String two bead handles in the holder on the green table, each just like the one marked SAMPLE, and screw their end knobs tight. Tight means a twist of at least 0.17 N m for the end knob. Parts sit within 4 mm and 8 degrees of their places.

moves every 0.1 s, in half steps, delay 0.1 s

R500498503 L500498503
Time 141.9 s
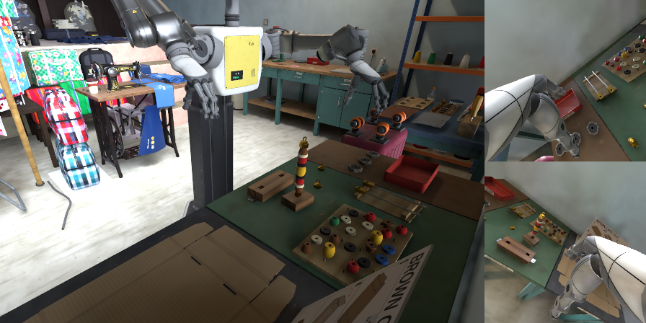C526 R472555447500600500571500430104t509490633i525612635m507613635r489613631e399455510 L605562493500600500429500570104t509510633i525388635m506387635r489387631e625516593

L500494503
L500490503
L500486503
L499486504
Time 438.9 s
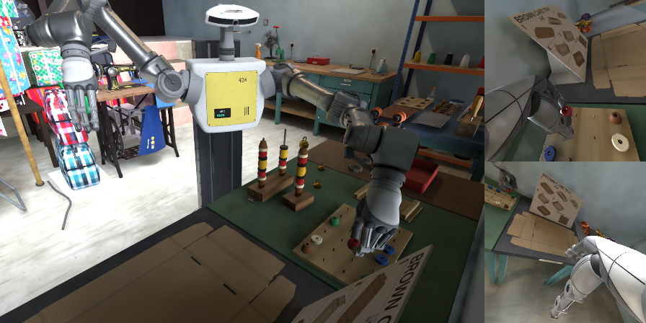C526 R407555424500600500535500406104t509490633i525612635m507613635r489613631e369483526 L564603369478597505524500597010t517468622i518430624m507453573r489456564e587561479

L482402560502536501500t500494499i501506498m500499498r500499498
L480406564502536501500t500494499m500500497
Re499500493 L478410569502536501500t500493498i501507498m500500497r500499498e524458514
L477412576502536501500t500493498m500500498r500499498
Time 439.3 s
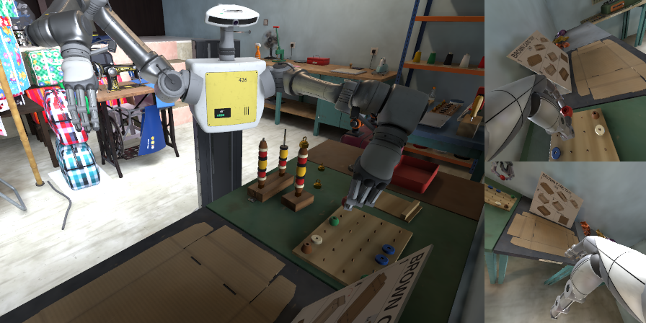C526 R407555424500600500535500406104t509490633i525612635m507613635r489613631e369483526 L560584381481598510547500588010t517468622i518431623m507452571r489455563e594553482

L477416580504536502500t500493498m500499498
L475424584504536502500t500493498
L474430587501536503500t500493498
L471436593502536501500t500493498
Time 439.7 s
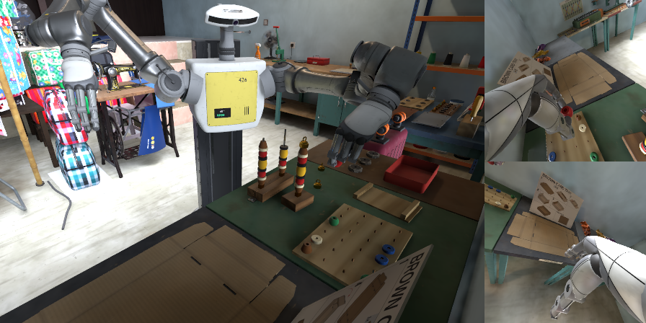C526 R407555424500600500535500406104t509490633i525612635m507613635r489613631e369483526 L555567396484598514568500574010t517467622i518431624m507451568r489454561e601546487

L471446597504536502500t500493498e522484519
L469454601504536502500t500493498i501507497e525486526
L468468604504536502500t500493498
L468480609502536501500t500493498
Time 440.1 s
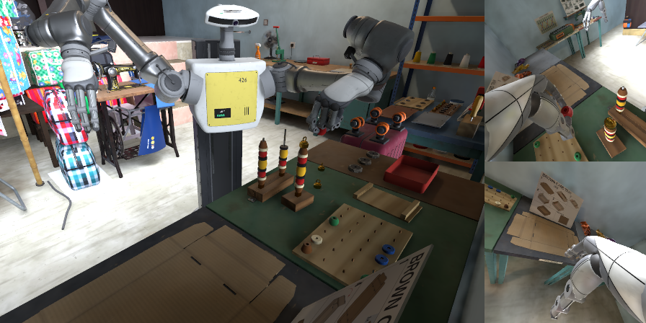C526 R407555424500600500535500406104t509490633i525612635m507613635r489613631e369483526 L549556416488598518584500555010t517467622i518431624m507451568r489454561e607543492

L468500609504536502500t500493498
L468514609504536502500t500493498
L468532604504534502500t500493498
L472544600502534501500t500493498
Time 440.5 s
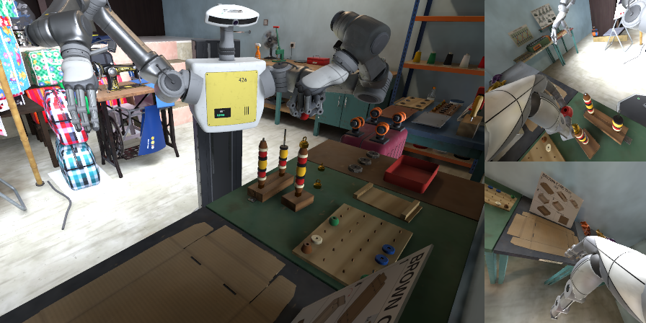C526 R407555424500600500535500406104t509490633i525612635m507613635r489613631e369483526 L543555435493598520594500535010t517467622i518431623m507451568r489454561e613546497

L477550589504532502500t500493498e519534520
L483550576504530502500t500493498e511534514
L489538555504522502500t500493498e508526511
L495526533502514501500t500493498e505520507
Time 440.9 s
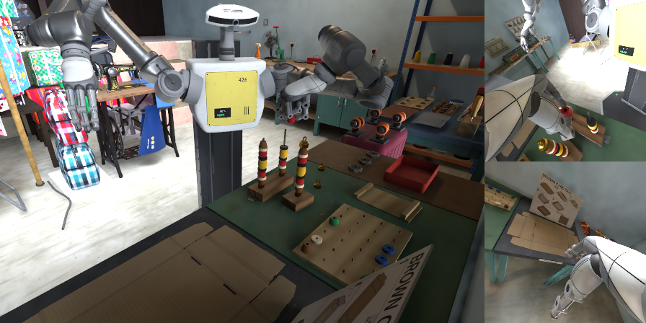C526 R407555424500600500535500406104t509490633i525612635m507613635r489613631e369483526 L538565455498598522599500510010t517467622i518431623m507451568r489454561e617553502

L498512517t500493498e498514499
Lt500495499i501505499e500506500
Lt499497499i500503499m500501502r500500501
Lt499497499m500501503r500501502
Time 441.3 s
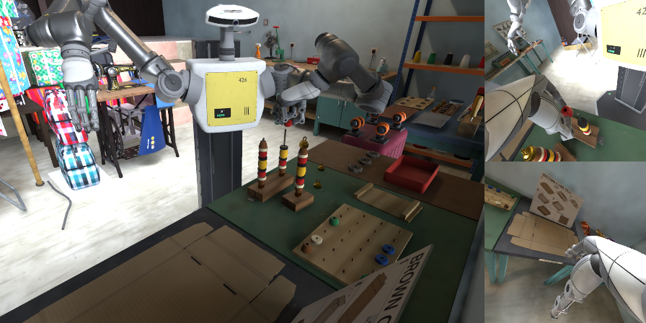C526 R407555424500600500535500406104t509490633i525612635m507613635r489613631e369483526 L537569460499597522600500504010t517467622i518431623m507451568r489454561e618556503

L501500503t499497499m500501504r500501503
Lt500496499
Lt500496499m500500502r500501502
Lt499496499
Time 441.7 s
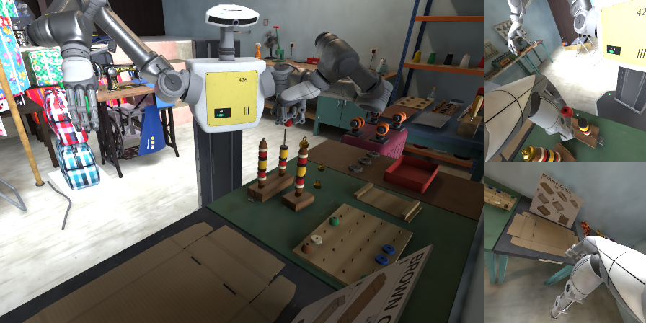C526 R407555424500600500535500406104t509490633i525612635m507613635r489613631e369483526 L537568460499597523600500504010t517468622i518431624m507453572r489455563e618555503

Lt499496499m500500501
L500500509t499496499i501504499
L498500517t499496499
L498504523t499496499
L499508524t499496499
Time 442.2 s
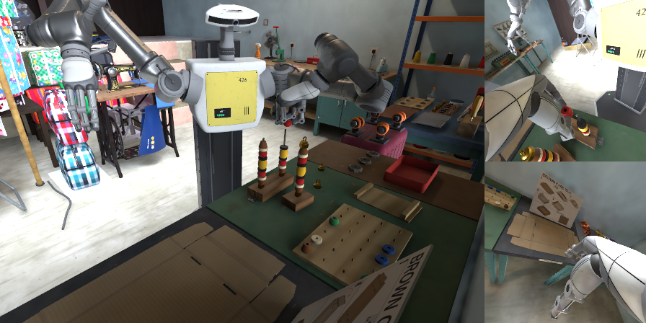C526 R407555424500600500535500406104t509490633i525612635m507613635r489613631e369483526 L537569461499597523600500504010t517468622i518431624m507453573r489456564e618555504

L500512518t499496499
L500512509t499496499
Lt499496499
Lt499496499
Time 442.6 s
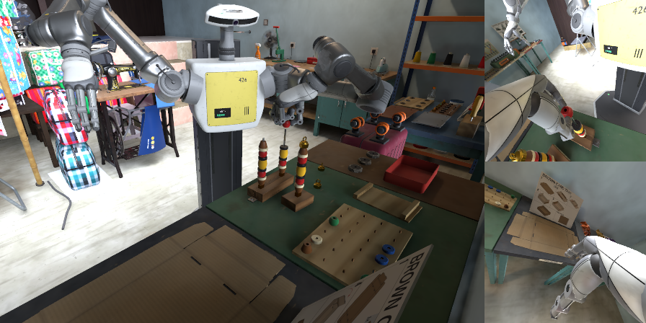C526 R407555424500600500535500406104t509490633i525612635m507613635r489613631e369483526 L537571464499597522600500504010t517468622i518431624m507453573r489456564e620557505

Lt499496499
L501498503t499496499
Lt499496499
Lt499496499
Lt499496499
L501500503t499496499
L501504503t499496499
L501506503t499496499
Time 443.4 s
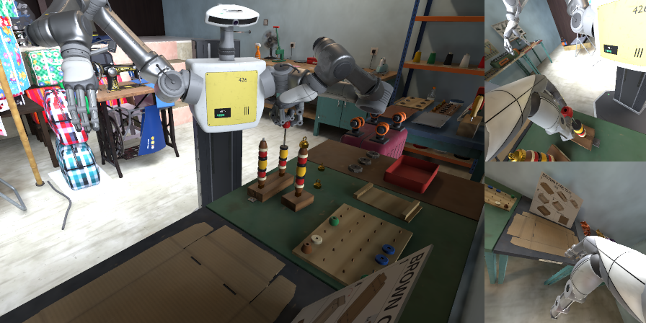C526 R407555424500600500535500406104t509490633i525612635m507613635r489613631e369483526 L537571464499597523600500504010t517468622i518431624m507453573r489456564e620557505

L501508503t499496499
L501514503t499496499
L501526503t499496499
L501546503t499496499
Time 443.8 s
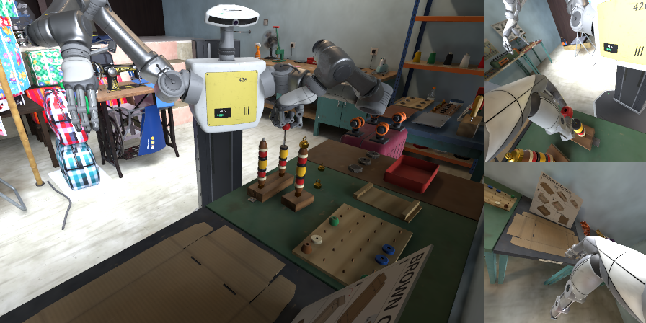C526 R407555424500600500535500406104t509490633i525612635m507613635r489613631e369483526 L536573464499597523600500504010t517468622i518431624m507453573r489456564e620559506

L501560503t499496499
L501554503t499496499
L501540503t499496499
L501520503t499496499
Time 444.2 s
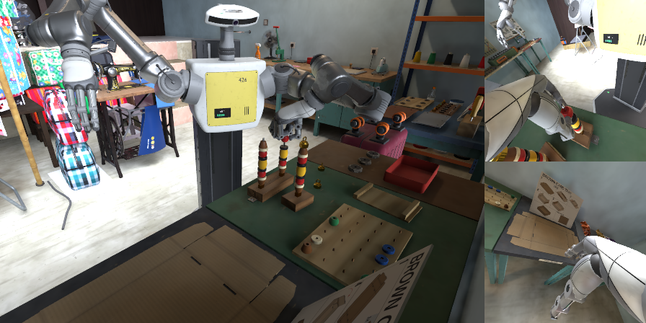C526 R407555424500600500535500406104t509490633i525612635m507613635r489613631e369483526 L536584464499597523600500504010t517468622i518431624m507453573r489456564e620565508

Lt499496499
Lt499496499
Lt499496499
Lt499496499
Lt499496499
Lt499496499
Lt499496499
Lt499496499
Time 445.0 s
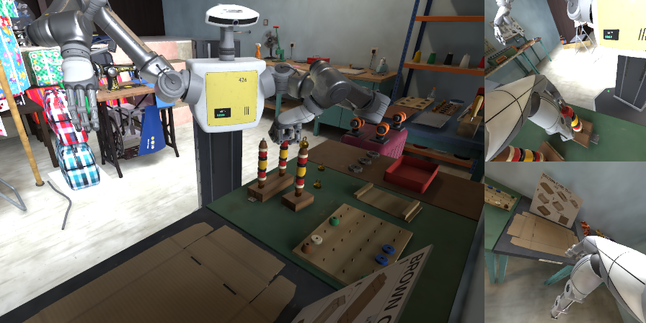C526 R407555424500600500535500406104t509490633i525612635m507613635r489613631e369483526 L536587464499597523600500504010t517468622i518431624m507453573r489456564e620567508

L502500501t499496499
Lt499496499
Lt499496499
Lt499498500i500502499
Lt500501500i500501500
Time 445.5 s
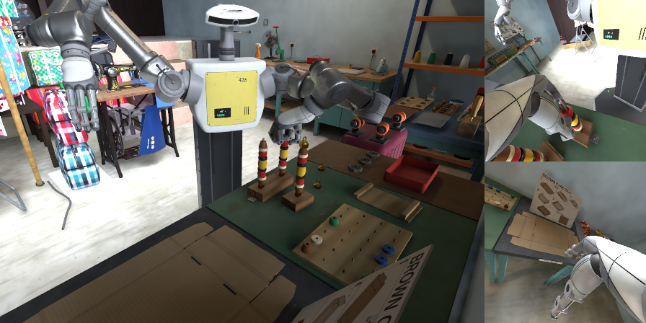C526 R407555424500600500535500406104t509490633i525612635m507613635r489613631e369483526 L537587464499597523600500504010t517468622i518431624m507453573r489456564e620567508

Li500499500
Li500499500
L501498503t500501500i500498500
hold
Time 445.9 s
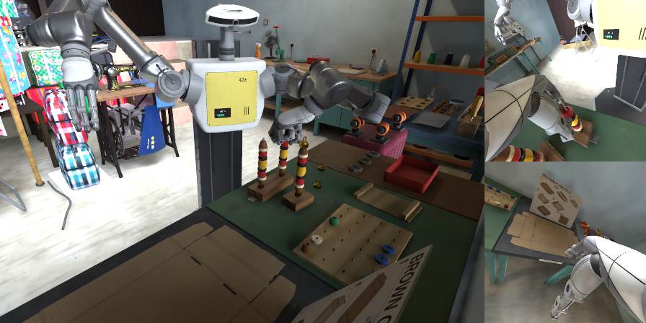C526 R407555424500600500535500406104t509490633i525612635m507613635r489613631e369483526 L537587464499597523600500504012t516469622i518429624m507453573r489456564e620567508

Lt499505500i499495500
Lt499505500i499495500m500500504r500501503
Lm500500505r500501505
Lm500500506r500501505
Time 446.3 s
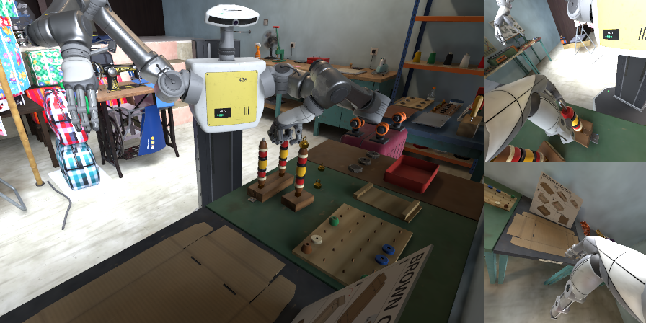C526 R407555424500600500535500406104t509490633i525612635m507613635r489613631e369483526 L537587464499597523600500504018t516473622i517425624m507453574r489456565e620567508

Li500499499r500500504
Li500500499
L502498496
L501498485m500500501
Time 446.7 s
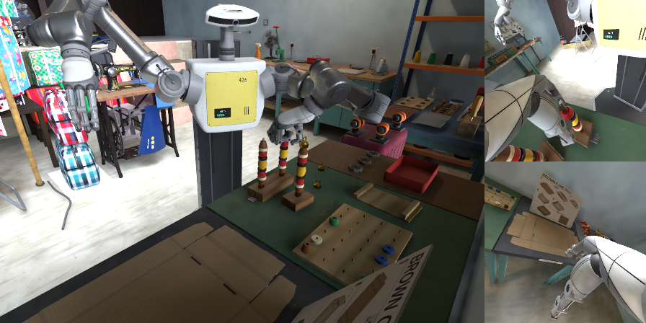C526 R407555424500600500535500406104t509490633i525612635m507613635r489613631e369483526 L537587464499597523600500504020t516475622i517423623m507453579r489457571e620567508

L501496474
L502492463
L504476460498498499500
L506454456496496498500
